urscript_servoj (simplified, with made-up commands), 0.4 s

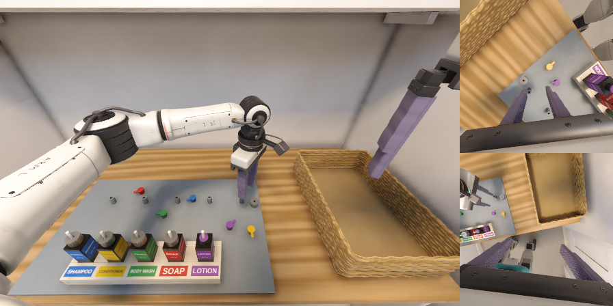R joints 141 36 -112 96 -50 97 -125, 405 -173 393, 0 0 -100, 0 -100 0, 128. L joints 85 23 -85 77 -94 93 -47, 529 110 132, -2 0 -100, -98 20 2, 50. Torso joints 402. Base. Head 20 37. Camera 151 30 565, 75 27 -60, 34 -94 0
right: servoj([2.4530, 0.6255, -1.9474, 1.6832, -0.8682, 1.6849, -2.1792])
right: rq_move(0)
left: servoj([1.4873, 0.3942, -1.4889, 1.3495, -1.6458, 1.6152, -0.8240])
left: rq_move(155)
set_torso([0.402])
set_base([0.000, 0.000, 0.0000])
set_head([0.3485, 0.6494])

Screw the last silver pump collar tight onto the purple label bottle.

right: servoj([2.4529, 0.6256, -1.9470, 1.6832, -0.8670, 1.6849, -2.1788])
left: servoj([1.4005, 0.2313, -1.5137, 1.0503, -1.7220, 1.5013, -0.4103])
set_base([0.000, 0.000, 0.0002])
